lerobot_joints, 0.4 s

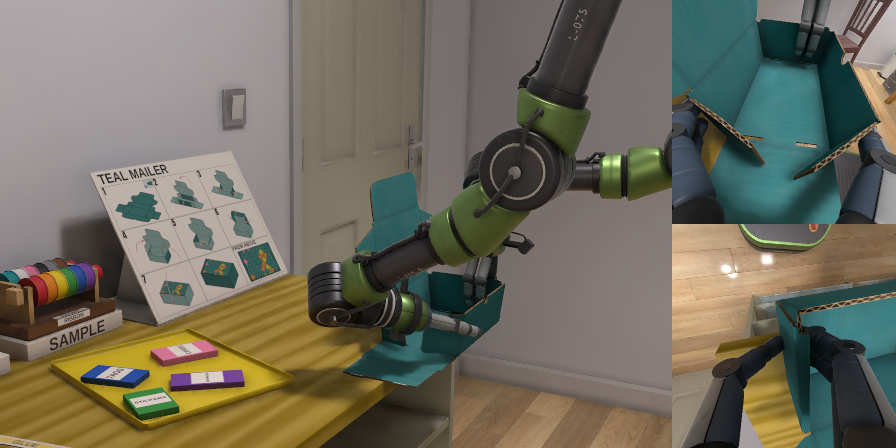R joints -17 -3 90 -28 -89 -78, 435 -142 33, 2 21 -98, -12 97 20, 4, tips 0 -6 144, 12 14 145, -12 15 144. L joints 9 10 50 51 -111 -28, 431 66 42, 19 -89 -42, -98 -20 0, 126, tips 0 88 137, 12 -88 138, -12 -88 138. Torso joints 801. Base. Camera -248 1217 478, 59 -78 -20, -80 -60 1
{"right_j1.pos": -16.6, "right_j2.pos": -3.5, "right_j3.pos": 89.7, "right_j4.pos": -28.2, "right_j5.pos": -89.0, "right_j6.pos": -77.8, "right_grip.pos": 3, "right_thumb_x.pos": 0.0, "right_thumb_y.pos": -6.5, "right_thumb_z.pos": 143.8, "right_index_x.pos": 11.5, "right_index_y.pos": 14.1, "right_index_z.pos": 145.2, "right_middle_x.pos": -11.5, "right_middle_y.pos": 14.8, "right_middle_z.pos": 144.1, "left_j1.pos": 8.7, "left_j2.pos": 10.3, "left_j3.pos": 49.6, "left_j4.pos": 51.2, "left_j5.pos": -111.0, "left_j6.pos": -28.1, "left_grip.pos": 100, "left_thumb_x.pos": 0.0, "left_thumb_y.pos": 88.0, "left_thumb_z.pos": 137.4, "left_index_x.pos": 11.5, "left_index_y.pos": -87.8, "left_index_z.pos": 138.1, "left_middle_x.pos": -11.5, "left_middle_y.pos": -88.4, "left_middle_z.pos": 137.6, "t1.pos": 801.2, "forward.pos": 0.0, "left.pos": 0.0, "turn_left.pos": 0.0}

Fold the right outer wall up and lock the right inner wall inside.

{"right_j1.pos": -16.5, "right_j2.pos": -3.5, "right_j3.pos": 89.7, "right_j4.pos": -28.1, "right_j5.pos": -89.0, "right_j6.pos": -77.9, "right_grip.pos": 0, "right_thumb_x.pos": 0.0, "right_thumb_y.pos": 8.2, "right_thumb_z.pos": 136.1, "right_index_x.pos": 11.5, "right_index_y.pos": 2.9, "right_index_z.pos": 140.6, "right_middle_x.pos": -11.5, "right_middle_y.pos": -1.2, "right_middle_z.pos": 137.1, "left_j1.pos": 9.4, "left_j2.pos": 9.8, "left_j3.pos": 50.8, "left_j4.pos": 51.0, "left_j5.pos": -111.9, "left_j6.pos": -28.0, "left_grip.pos": 100, "left_thumb_x.pos": 0.0, "left_thumb_y.pos": 93.0, "left_thumb_z.pos": 133.5, "left_index_x.pos": 11.5, "left_index_y.pos": -80.7, "left_index_z.pos": 142.9, "left_middle_x.pos": -11.5, "left_middle_y.pos": -81.0, "left_middle_z.pos": 142.7, "t1.pos": 801.2, "forward.pos": 0.0, "left.pos": 0.0, "turn_left.pos": 0.0}
